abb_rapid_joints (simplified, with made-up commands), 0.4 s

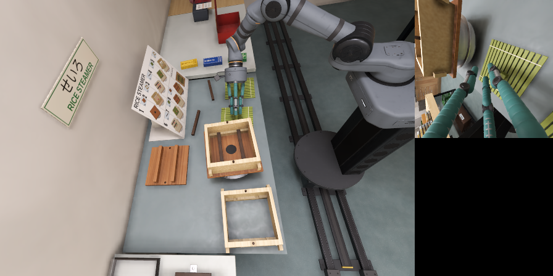R joints 12 12 61 87 28 74 43, 611 2 75, 5 71 -70, 85 -40 -35, 29. Torso joints 721. Base. Camera 615 580 813, 15 -51 -85, -99 -3 -16
MoveAbsJ [12.4,12.2,60.6,86.8,27.7,74.3,43.1], v10, fine, tool0;
g_MoveTo 29.4;
Set_torso [721.2];
Set_base [0.0,0.0,0.0];

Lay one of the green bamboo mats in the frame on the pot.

MoveAbsJ [12.1,12.3,63.9,85.4,28.7,72.5,42.7], v60, fine, tool0;
Set_base [0.0,0.2,0.0];
